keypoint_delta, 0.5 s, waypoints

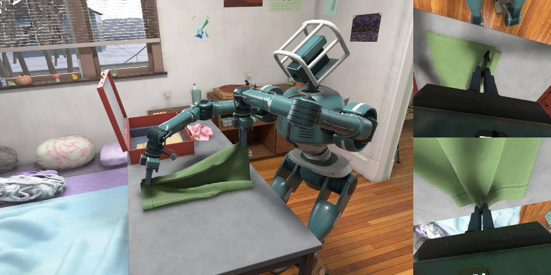R -276 599 938, -29 95 -8, 28 1 -96, 5. L 132 481 1025, 0 100 -1, 27 -1 -96, 8. Base. Camera 666, -2 40 92, 100 5 0

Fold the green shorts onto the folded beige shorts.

R500535511500499494498499504 L492540525499499505501499497 B500500500
